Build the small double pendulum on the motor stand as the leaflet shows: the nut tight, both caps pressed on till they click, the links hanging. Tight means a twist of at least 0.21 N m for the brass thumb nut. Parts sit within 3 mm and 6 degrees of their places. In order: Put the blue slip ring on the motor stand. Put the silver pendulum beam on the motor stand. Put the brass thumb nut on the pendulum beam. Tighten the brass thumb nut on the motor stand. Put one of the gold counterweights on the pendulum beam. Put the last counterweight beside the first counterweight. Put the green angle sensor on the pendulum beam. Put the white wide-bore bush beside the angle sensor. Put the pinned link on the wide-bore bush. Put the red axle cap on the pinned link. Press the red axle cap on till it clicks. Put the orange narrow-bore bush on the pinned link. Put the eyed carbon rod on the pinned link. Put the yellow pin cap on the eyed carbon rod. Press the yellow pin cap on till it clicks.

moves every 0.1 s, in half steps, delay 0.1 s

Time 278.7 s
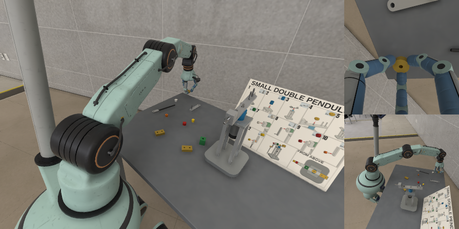C534 R534609486511598514401512494023t500480647i516509646m483510647e492537400

R534432416506510498500
R527434406506512498500
R519444402506512498500t500510496i489494495m512492494
R513448398506512498500t500511495i488493494m513491493
R511450390506512498500i487493493m514491492
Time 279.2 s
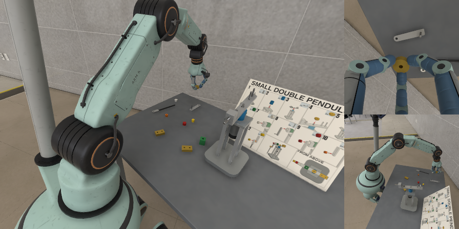C534 R542591462515597521401514505022t500480647i516509646m483510647e492507379

R507454388504512498500
R505456386502512498500m514491493
R505458388502514498500
R507456386502516498500
R507456386500516500500
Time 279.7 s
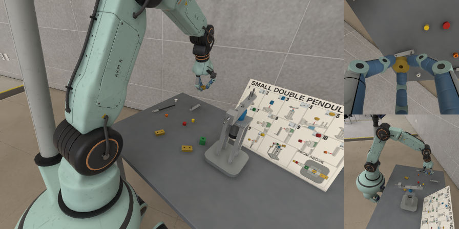C534 R544579431520595524403516518022t500481646i516509646m484510647e483487355

R509454388498516500500
R513446390498518500500
R517440394498518500500
R519436396496518502500
R521432396496520502500
